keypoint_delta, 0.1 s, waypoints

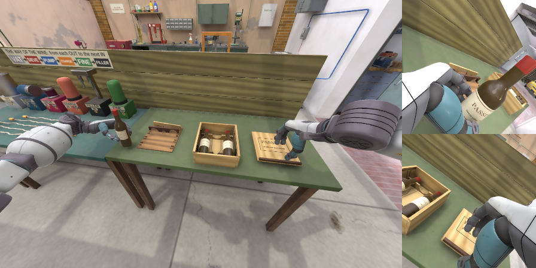R 327 375 370, 0 99 10, 4 -10 99, 54, tips 21 21 153, 34 95 155, 9 96 154. L -424 466 559, 82 33 -47, -47 -9 -88, 47, tips 20 -24 153, 34 -91 154, 8 -91 154. Base. Camera 554, 0 63 77, 100 0 0

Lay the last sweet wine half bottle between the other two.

R499499499500501496501500505t500499500i500500500m500500501 L556484517464502476466512437t504474494i499512497m500513496 B500500500
